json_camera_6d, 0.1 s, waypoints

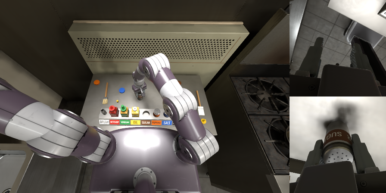R -38 -19 886, 0 49 87, 87 -43 24, 47. L -454 164 612, 1 50 87, 97 -23 12, 49. Base. Head 0 60. Camera 1686, 0 -50 -87
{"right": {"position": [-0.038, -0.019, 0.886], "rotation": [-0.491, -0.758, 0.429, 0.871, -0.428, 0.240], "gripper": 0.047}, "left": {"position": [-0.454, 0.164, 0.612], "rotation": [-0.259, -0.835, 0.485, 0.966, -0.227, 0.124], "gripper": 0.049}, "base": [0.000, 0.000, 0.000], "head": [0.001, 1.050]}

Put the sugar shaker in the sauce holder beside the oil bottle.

{"right": {"position": [-0.024, -0.033, 0.835], "rotation": [-0.492, -0.758, 0.428, 0.871, -0.431, 0.237], "gripper": 0.037}, "left": {"position": [-0.455, 0.164, 0.611], "rotation": [-0.247, -0.838, 0.486, 0.969, -0.215, 0.122], "gripper": 0.049}, "base": [0.000, 0.000, 0.000], "head": [0.012, 1.044]}
